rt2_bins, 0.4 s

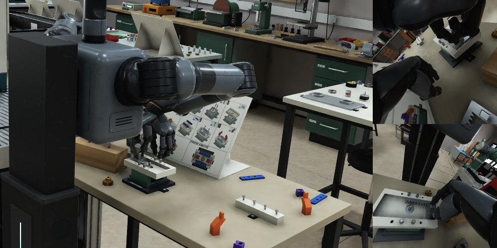R 292 63 88, -11 -16 -98, -93 36 5, 0, tips 17 35 123, 24 56 125, 6 45 63, -14 43 57. L 420 96 52, 0 0 -100, 9 100 0, 19, tips 17 -29 123, 25 -64 125, 6 -64 125, -13 -41 67. Base. Camera -892 -1221 734, 71 64 -29, 69 -72 8

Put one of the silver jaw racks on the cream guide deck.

0 128 131 127 127 129 128 255 128 128 128 128 128 128 128 128 128 128 128 128 128 128 128 128 128 128 205 128 128 128 128 128 128 128 128 128 128 128 128 128 128 128
